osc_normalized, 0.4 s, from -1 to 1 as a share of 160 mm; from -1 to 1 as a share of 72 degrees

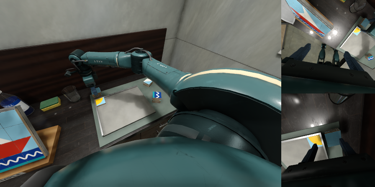R 598 -152 90, 1 -1 -100, 96 -29 2, 72. L 462 122 375, 0 0 -100, 1 -100 0, 110. Base. Head -45 46. Camera 87 -57 499, 49 -49 -72, -70 -71 0

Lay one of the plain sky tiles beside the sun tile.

[0.102, -0.033, 0.002, 0.004, 0.012, 0.002, -0.31, 0.000, 0.000, 0.000, 0.000, 0.000, 0.000, -1.00, 0.000, 0.000, 0.000, 0.000, 0.000]
